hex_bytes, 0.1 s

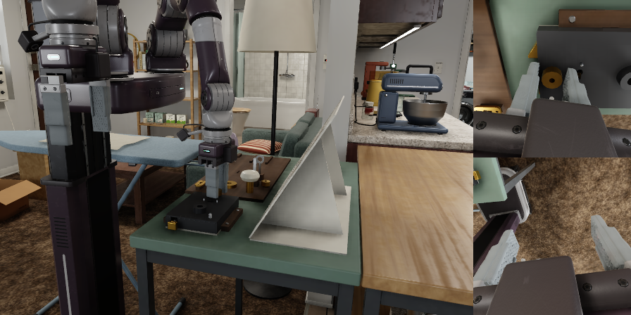R -233 104 565, 1 100 1, -20 1 -98, 94. L -44 304 864, -1 100 0, -46 0 -89, 33. Base. Camera 352, 0 25 97, 100 -1 0

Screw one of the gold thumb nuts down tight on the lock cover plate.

80080080080080080000080280080C7F87F8570A5A800800800
